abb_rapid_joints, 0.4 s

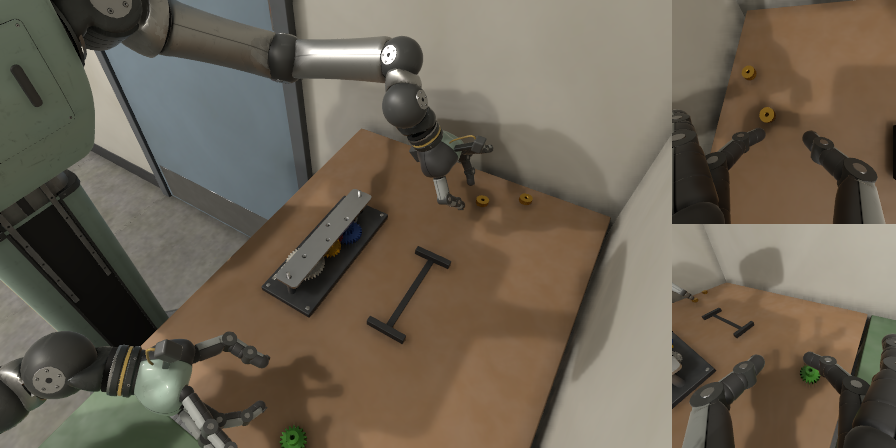R joints 6 32 -33 126 -16 -41 129, 547 -25 957, 75 54 -39, 58 -81 0, 44, tips 0 -32 145, 23 102 129, 0 30 147, -23 102 129. L joints 28 52 -12 90 -72 -52 173, 630 508 911, 50 25 -83, 8 -97 -24, 42, tips 0 31 145, 23 -101 130, 0 -29 147, -23 -98 133. Torso joints 748. Base. Camera 783 -139 1527, -39 53 -75, 83 55 -5
T_ROB_R: MoveAbsJ [6.4,31.7,-32.6,125.6,-16.2,-41.1,128.5], vmax, fine, tool0;
T_ROB_R: g_MoveTo 43.9;
T_ROB_R: Set_thumb [0.0,-31.7,144.9];
T_ROB_R: Set_index [23.0,102.2,129.1];
T_ROB_R: Set_middle [0.0,30.0,146.7];
T_ROB_R: Set_ring [-23.0,102.4,129.3];
T_ROB_L: MoveAbsJ [28.2,52.1,-11.9,89.6,-72.3,-52.3,172.8], vmax, fine, tool0;
T_ROB_L: g_MoveTo 42.2;
T_ROB_L: Set_thumb [0.0,30.9,145.0];
T_ROB_L: Set_index [23.0,-101.3,130.4];
T_ROB_L: Set_middle [0.0,-29.1,146.8];
T_ROB_L: Set_ring [-23.0,-97.7,133.4];
Set_torso [747.6];
Set_base [0.0,0.0,0.0];

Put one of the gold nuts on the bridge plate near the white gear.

T_ROB_R: MoveAbsJ [6.4,31.7,-32.6,125.7,-16.2,-41.1,128.6], vmax, fine, tool0;
T_ROB_R: g_MoveTo 44.8;
T_ROB_R: Set_thumb [0.0,-32.1,145.2];
T_ROB_R: Set_middle [0.0,30.3,146.8];
T_ROB_R: Set_ring [-23.0,102.3,129.0];
T_ROB_L: MoveAbsJ [21.7,39.6,5.9,84.9,-58.5,-61.7,168.2], vmax, fine, tool0;
T_ROB_L: g_MoveTo 42.5;
T_ROB_L: Set_thumb [0.0,30.8,145.2];
T_ROB_L: Set_index [23.0,-103.3,129.2];
T_ROB_L: Set_middle [0.0,-29.4,147.2];
T_ROB_L: Set_ring [-23.0,-102.0,129.2];
Set_base [0.1,0.0,0.0];
